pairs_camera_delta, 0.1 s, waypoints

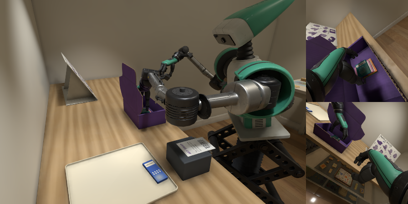R 83 -165 1222, -23 95 22, -82 -7 -57, 33, tips 15 23 124, 24 71 126, 6 71 125, -9 40 66, -22 39 60. L -52 14 993, -3 91 41, 44 38 -81, 83, tips 15 2 124, 23 -96 126, 6 -96 125, -10 -40 66, -22 -39 59. Base. Camera 475, 1 -92 -39

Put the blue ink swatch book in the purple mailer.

R: position x=+0 y=+0 z=+0 rotation rx=+0.2 ry=+0.1 rz=+0.2 grip=-1 thumb thumb_x=+0 thumb_y=+0 thumb_z=+0 index index_x=+0 index_y=+0 index_z=+0 ring ring_x=+0 ring_y=+0 ring_z=+0 little little_x=+0 little_y=+0 little_z=-1 | L: position x=+20 y=-30 z=-37 rotation rx=-0.1 ry=+0.0 rz=+0.0 grip=+1 thumb thumb_x=+0 thumb_y=+0 thumb_z=+0 index index_x=+0 index_y=+0 index_z=+0 middle middle_x=+0 middle_y=+0 middle_z=+0 ring ring_x=+0 ring_y=+0 ring_z=+0 little little_x=+0 little_y=+0 little_z=+0 | base forward=+0 left=+1 turn_left=+0.0
